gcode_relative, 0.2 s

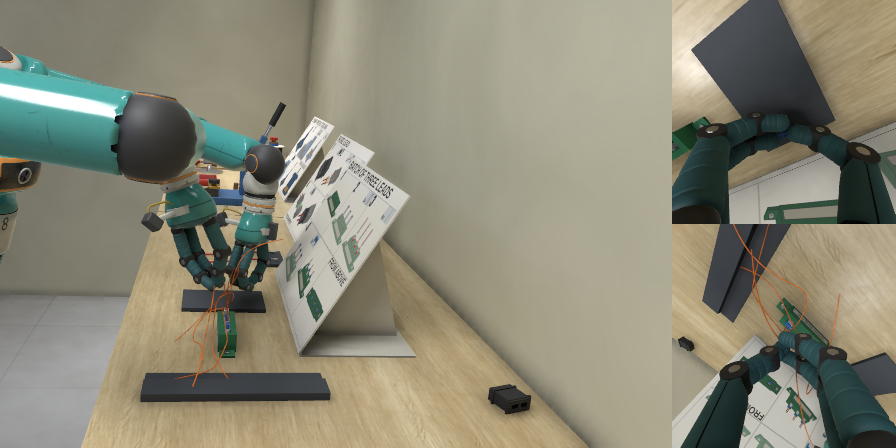R 453 -31 114, 38 -11 -92, -64 69 -34, 0, tips 0 -2 146, 12 2 147, -12 3 147. L 519 165 32, -8 -2 -100, 56 83 -6, 2, tips 0 12 130, 12 -3 129, -12 -12 131. Base. Camera 421 -1020 435, 21 95 -22, 98 -19 9

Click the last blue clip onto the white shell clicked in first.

T1 G91 G1 X0.4 Y1.9 Z-0.3 A0.0 B0.0 C0.0 S0.6
T2 G91 G1 X0.0 Y0.0 Z0.0 A0.0 B0.0 C0.0 S0.0
